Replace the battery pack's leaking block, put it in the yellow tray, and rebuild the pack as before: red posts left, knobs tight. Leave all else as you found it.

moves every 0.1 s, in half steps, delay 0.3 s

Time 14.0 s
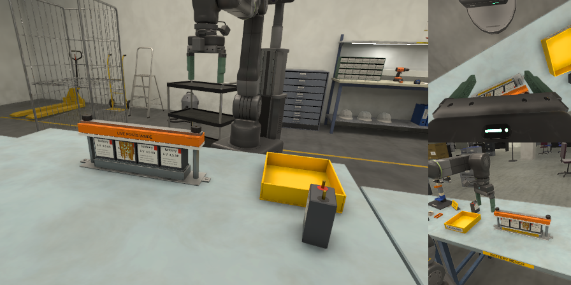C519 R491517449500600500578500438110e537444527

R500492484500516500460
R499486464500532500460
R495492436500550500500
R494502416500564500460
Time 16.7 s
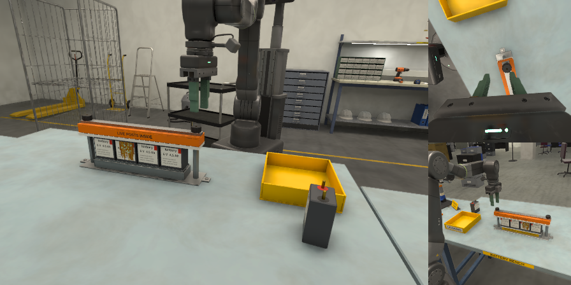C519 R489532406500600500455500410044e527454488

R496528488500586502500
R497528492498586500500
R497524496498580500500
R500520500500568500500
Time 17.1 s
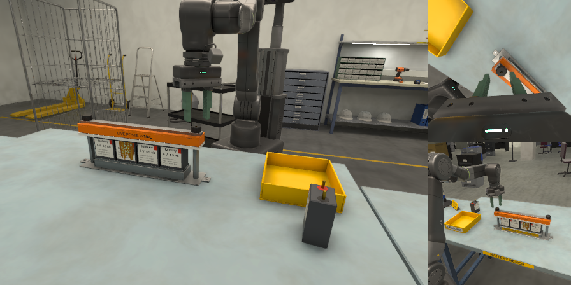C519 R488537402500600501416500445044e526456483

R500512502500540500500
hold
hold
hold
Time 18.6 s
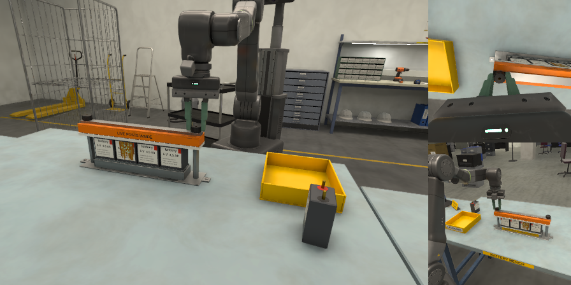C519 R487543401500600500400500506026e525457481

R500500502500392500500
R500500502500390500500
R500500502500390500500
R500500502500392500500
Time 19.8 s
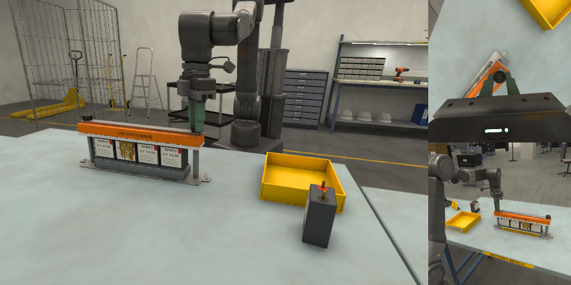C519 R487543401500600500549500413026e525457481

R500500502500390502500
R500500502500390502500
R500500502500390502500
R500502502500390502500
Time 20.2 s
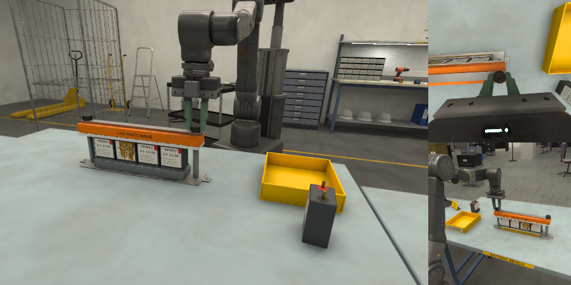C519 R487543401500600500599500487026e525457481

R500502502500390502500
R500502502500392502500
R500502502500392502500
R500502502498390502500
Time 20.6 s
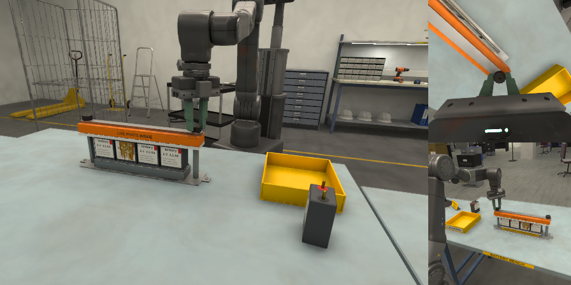C519 R487543401500600500576500565026e525457481

R500502502498390500500
R500502502498390500500
R500502502498390500500
R500502502498394500500
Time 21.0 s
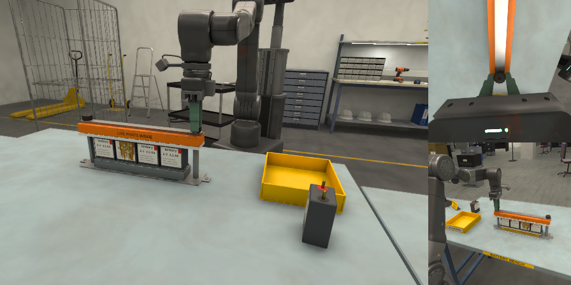C519 R487543401500600500505500600026e525458481

R500502502498406500500
R500502502498424500500
R500502502498456500500
hold
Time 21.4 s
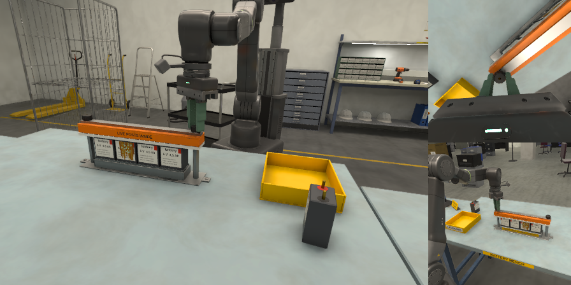C519 R487543401500600500438500578026e525458481

hold
hold
R500498502500500500500
hold
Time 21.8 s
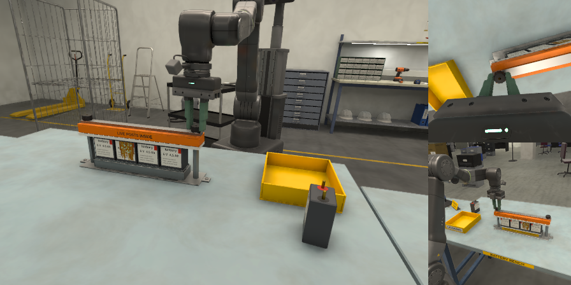C519 R487543401499600500409499542026e525457481

hold
hold
R500498502500500500511
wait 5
R501500504500512500500
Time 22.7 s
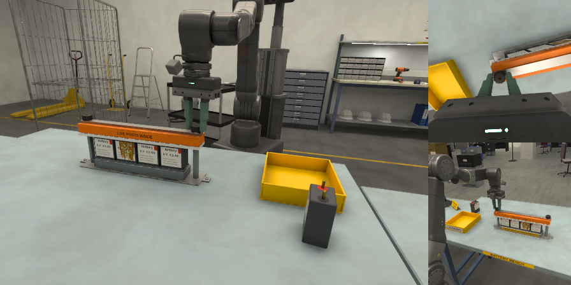C519 R487543401499600500409499542037e525457481

R501502504498540500500
R500502502498570500500
R500500502500592500500
R500500502500604500500
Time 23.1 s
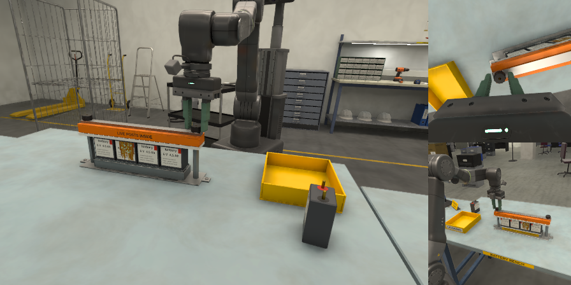C519 R487543401499600500413499549037e525457481

R501498504498610500500
R501498504498610500500
R500498502500610500500
R498498502500610500500
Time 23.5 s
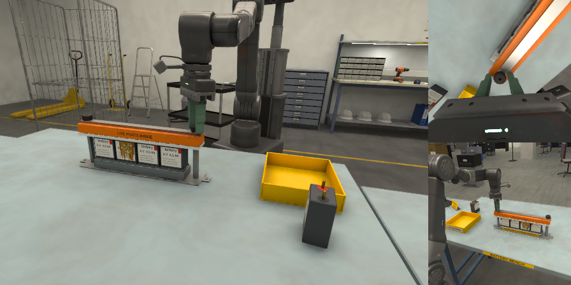C519 R487544401499600500465500594037e525458481

R500498502500610500500
R501498504500610500500
R500500502500610500500
R500498502498610500500
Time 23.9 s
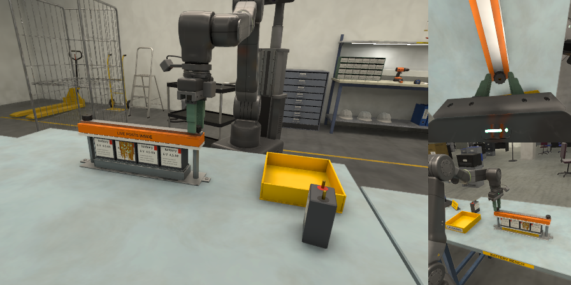C519 R487544401499600500546500589037e525457481

R500498502498610500500
R501498504500608500500
R500500502500608500500
R500498502500610500500
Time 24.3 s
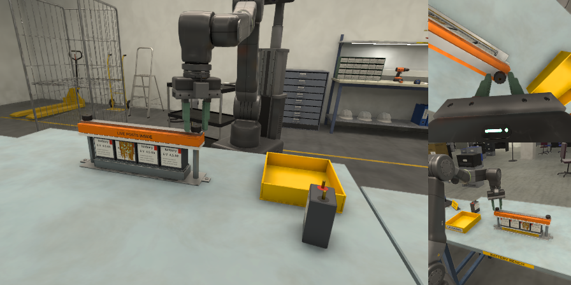C519 R487544401499600500596501526037e525457481

R500498502498610500500
R500498502498610500500
R501498504500610500500
R500498502500610498500
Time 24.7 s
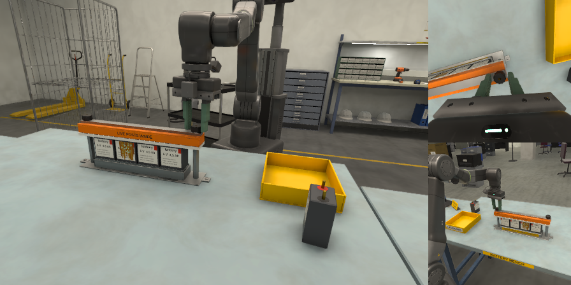C519 R487544401499600500585501447037e525458481

R500498502498610500500
R501498504498610500500
R501498504500610500500
R500500502500610500500
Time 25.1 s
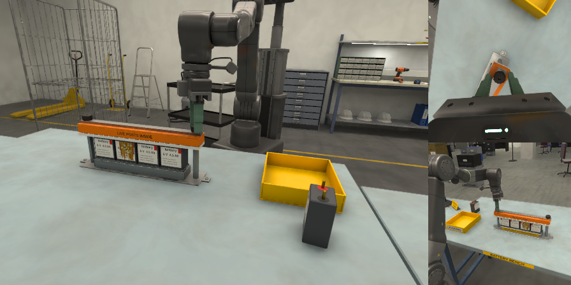C519 R487544401500600500518500402037e525458481

R500500500500610500500
R500498502498610500500
R501498504498610500500
R501498504500604500500
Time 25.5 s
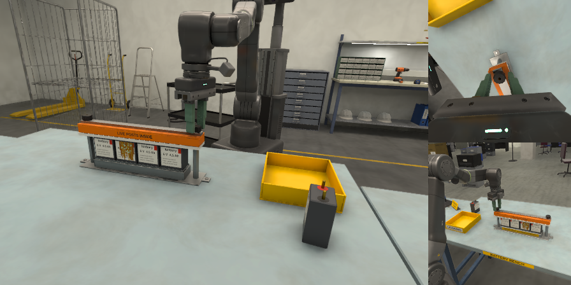C519 R487544401500600500440500420037e525457481

R500498502500590500500
R500498502500566500500
R500498502500534500500
R500498502
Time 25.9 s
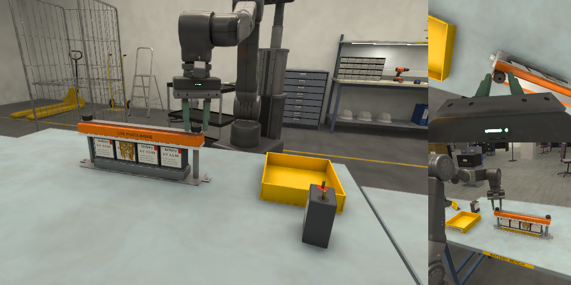C519 R487544401500600500401500487037e525457481

hold
hold
R500498502498500500463
hold
R501498504500500500500
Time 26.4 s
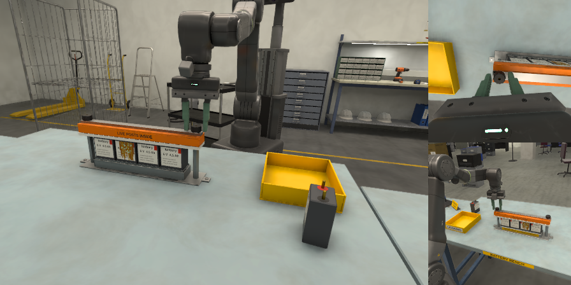C519 R487544401500600500400500510037e525458481

hold
hold
hold
R500500502500488500500
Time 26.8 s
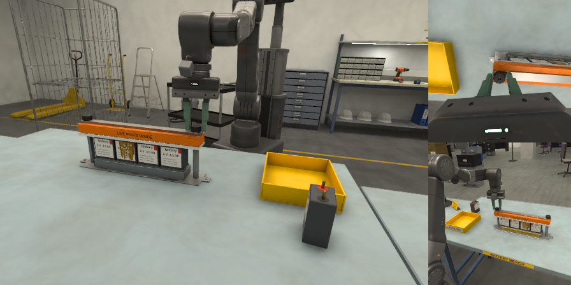C519 R487544401500600500400500510031e525457481

R500498502500460500500
R500498502500430500500
R500498502500408500500
R500498502500396500500
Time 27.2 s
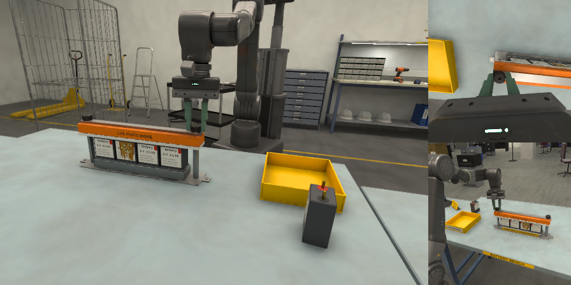C519 R487544401500600500400500506026e525457481

R500498502500390500500
R500498502500390500500
R500498502500390500500
R500498502500390500500
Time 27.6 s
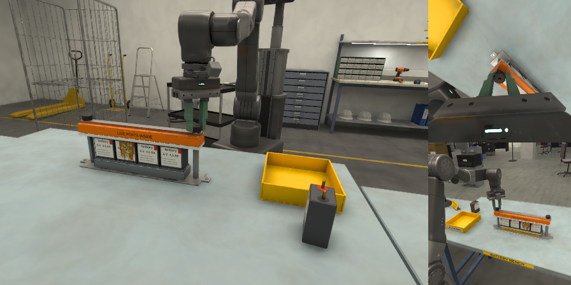C519 R487544401500600500423500437026e525457481

R500498502500390500500
R500498502500390500500
R500498502500390500500
R501498504500390500500
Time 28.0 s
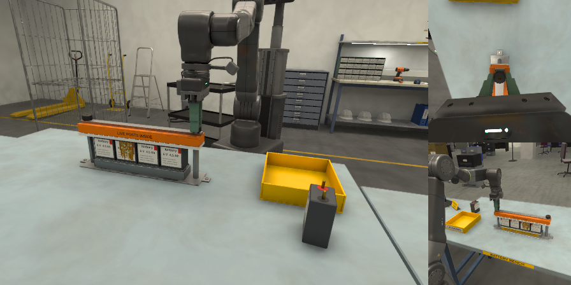C519 R487544401500600500495500400026e525457481

R501498504500390500500
R501498504500390500500
R501498504500390500500
R501498504500392500500
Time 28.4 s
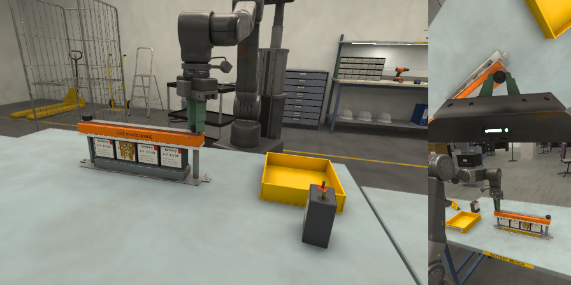C519 R487543401500600500570500429026e525457481

R501498504500392500500
R501498504500390500500
R501498504500390500500
R501498504500390500500
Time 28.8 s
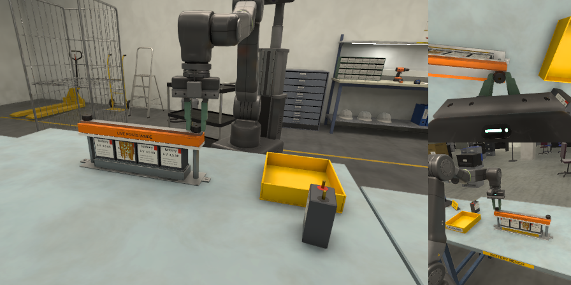C519 R487543401500600500600500492026e525457481

R499498504500390500500
R499498504500390500500
R499498504500390500500
R498498502500390500500
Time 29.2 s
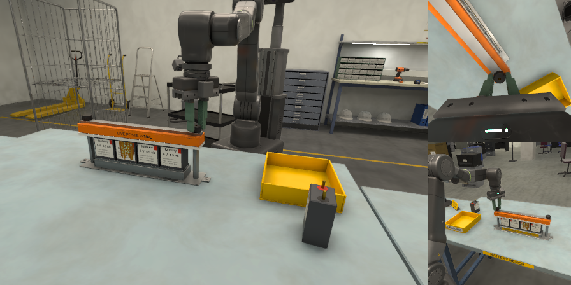C519 R487543401500600500565500576026e525457481

R498498502500390500500
R498498502500390500500
R498498502500390500500
R498498502500396500500
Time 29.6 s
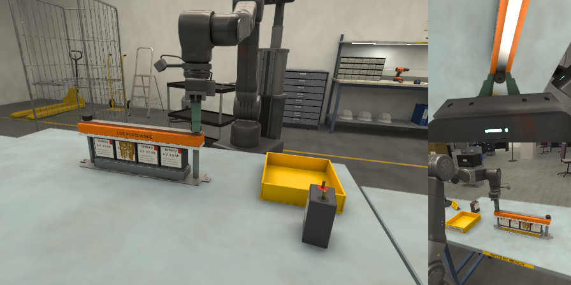C519 R487543401500600500488500599026e525457481

R498498502500410500500
R500498502500434500500
R500498502500466500500
hold
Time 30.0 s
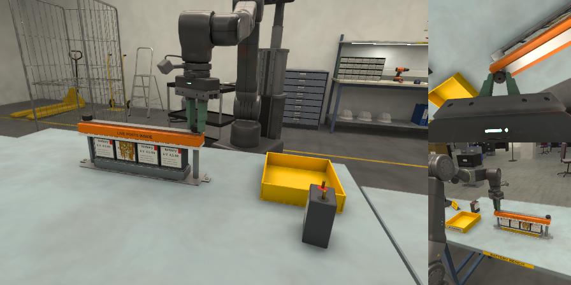C519 R487543401500600500421500561026e525457481

hold
R500498502500500500510
hold
hold
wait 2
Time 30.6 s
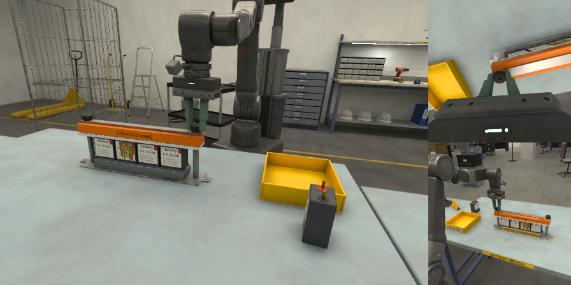C519 R487543401500600500409500542026e525457481

hold
R500500502500502500500
R500500502500526500500
R500498502500556500500
R501498504498582500500
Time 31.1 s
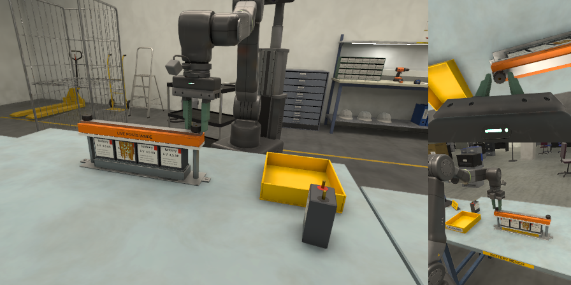C519 R487543401500600500409500542036e525457481

R501498504498598500500
R500498502500608500500
R498498502500610500500
R500498502500610500500
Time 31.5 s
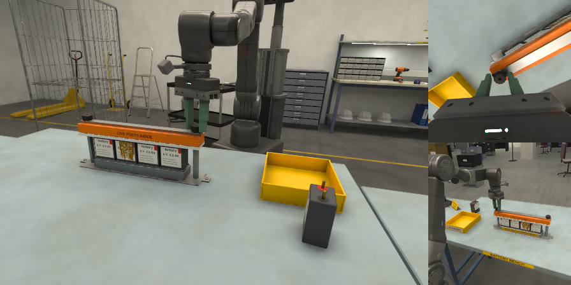C519 R487544401500600500431500573036e525457481

R501498504500610500500
R500498502500610500500
R500498502500610500500
R500498502500610500500
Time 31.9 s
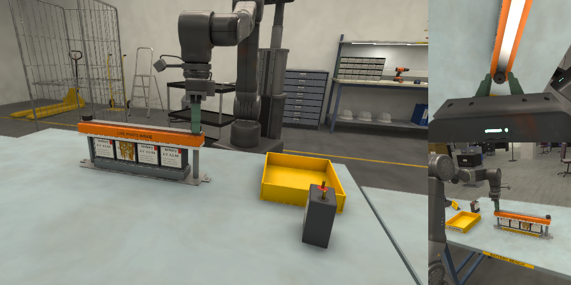C519 R487543401500600500506500600036e525457481

R500498502500610500500
R500498502500608500500
R500500502498608500500
R501500504498610500500
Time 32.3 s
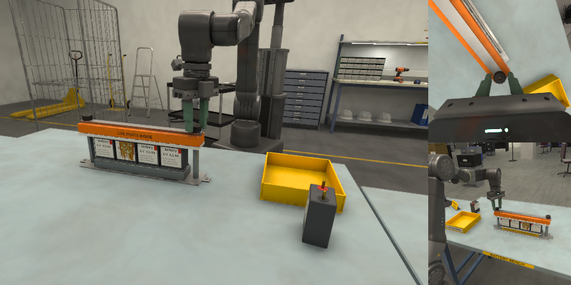C519 R487543401500600500578500563036e525457481

R501498504500610500500
R500498502500610500500
R500498502500610500500
R500498502500610500500
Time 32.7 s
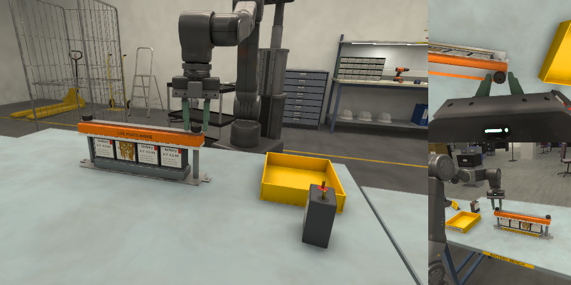C519 R487544401500600500599500486036e525457481

R500498502498610500500
R500498502498610500500
R501498504500610498500
R500500502500610498500
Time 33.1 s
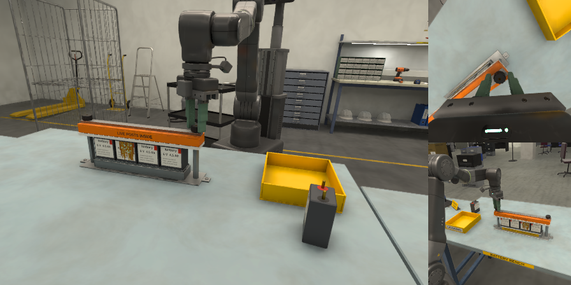C519 R487543401499600500565501424036e525457481

R500500502500610500500
R500498502500610500500
R501498504498610500500
R500498502498610500500
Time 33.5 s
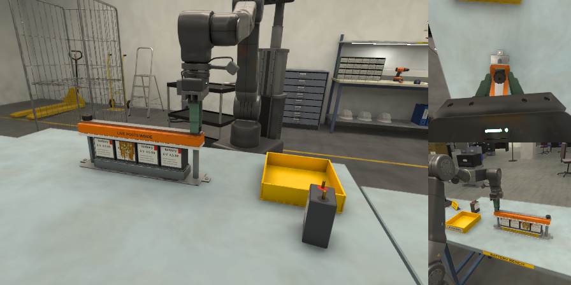C519 R487543401500600500487500401036e525458481

R500498502500608500500
R500498502500596500500
R500498502500580500500
R501498504500550500500
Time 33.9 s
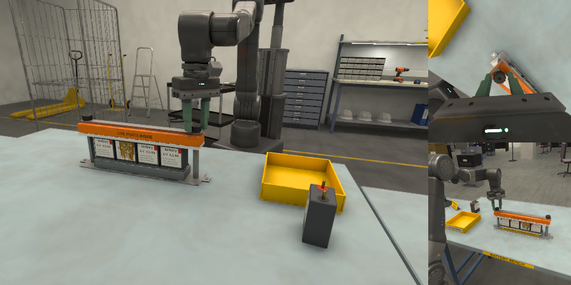C519 R487543401500600499413500451036e525457481

R500498502500520500500
R500498502
hold
R500498502500500500463
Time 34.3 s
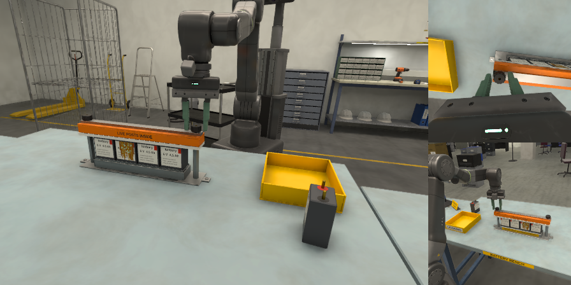C519 R487543401500600500400500507036e525457481

hold
hold
hold
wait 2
R501500504500498500500
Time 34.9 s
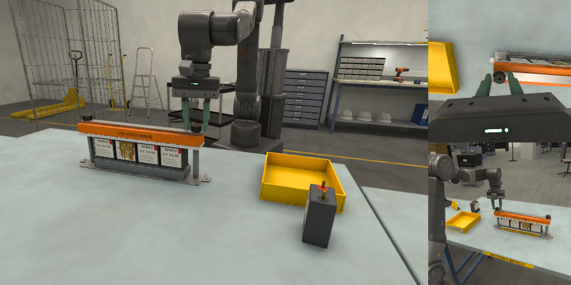C519 R487543401500600500400500510031e525457481

R501500504500474500500
R501500504500444500500
R501498504500418500500
R501498504500400500500
R501498504500392500500
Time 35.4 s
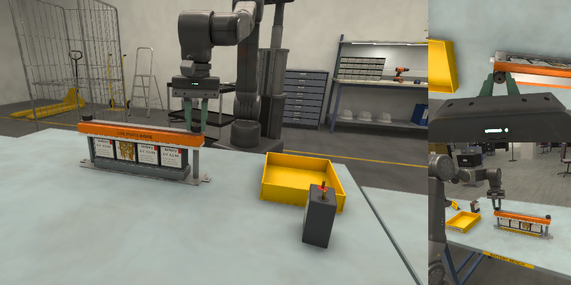C519 R487543401500600500400500507026e525457481

R501498504500390500500
R501498504500390500500
R500498502500390500500
R500498502500390500500
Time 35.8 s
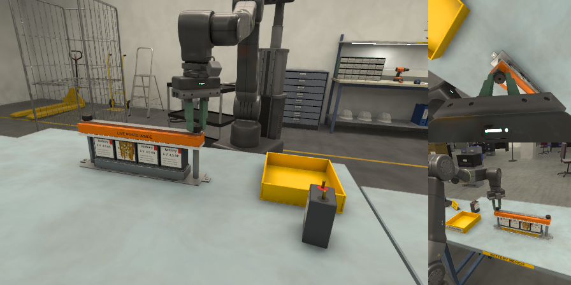C519 R487543401500600500423500437026e525457481

R500498502500390500500
R500498502500390500500
R500498502500390500500
R500496502500390500500
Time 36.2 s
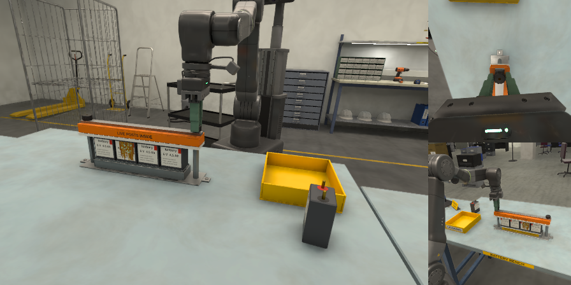C519 R487543401500600500495500400026e525457481

R500496502500390500500
R500496502500390498500
R500496502500390498500
R500496502500392498500
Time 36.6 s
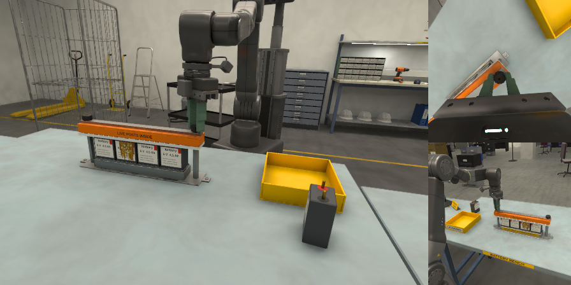C519 R487543401499600500570501429026e526457481

R500496502500392498500
R500496502500390500500
R500496502502390500500
R500496502502390500500
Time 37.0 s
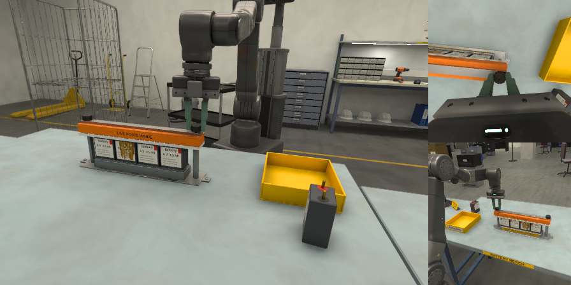C519 R487543401499600500600501503026e526457481

R500496502502390500500
R500494502502390500500
R500494502502390500500
R500494502502390500500
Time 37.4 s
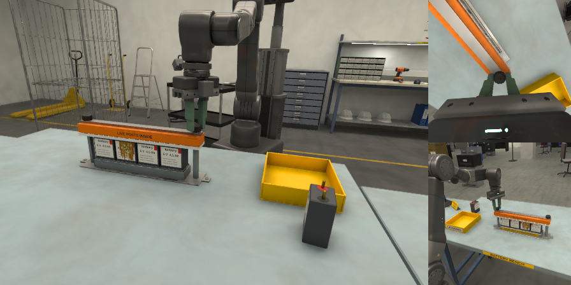C519 R487543401499600499565501576026e526457481

R500494502502390500500
R500494502500390502500
R501494504500392502500
R501494504500402502500
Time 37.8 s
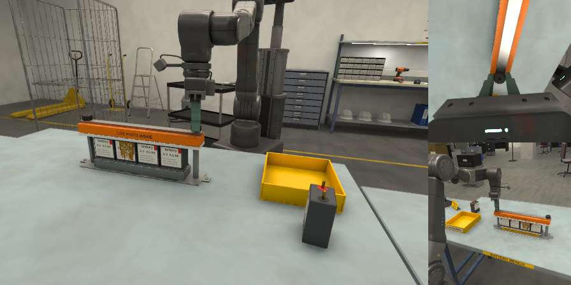C519 R487543401500600499488501599026e525457481

R501494504500418502500
R501494504500450502500
R501494504500480502500
hold
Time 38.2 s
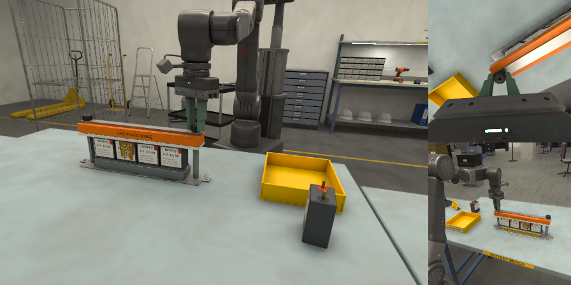C519 R487543401500600500421501562026e525457481

hold
R500498502500500500500
hold
hold
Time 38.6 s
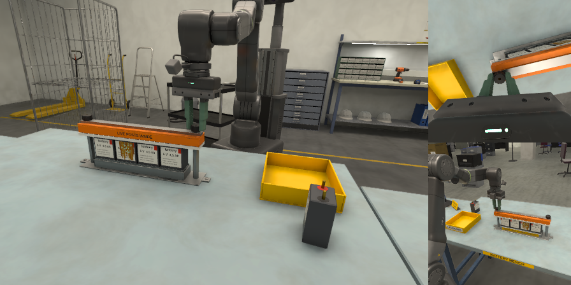C519 R487543401500600500409500542026e525457481

hold
R501498504500500500511
hold
hold
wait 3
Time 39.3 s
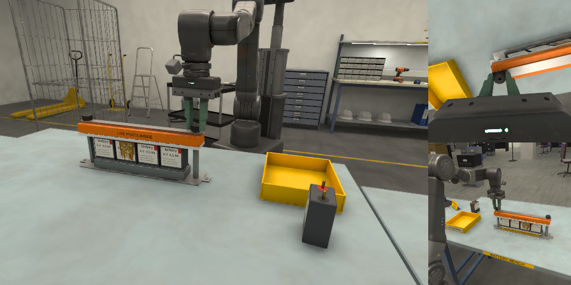C519 R487543401500600500409500542026e525457481

hold
R500498502500520500500
R500496502500550500500
R500496502500578500500
R500496502500598500500
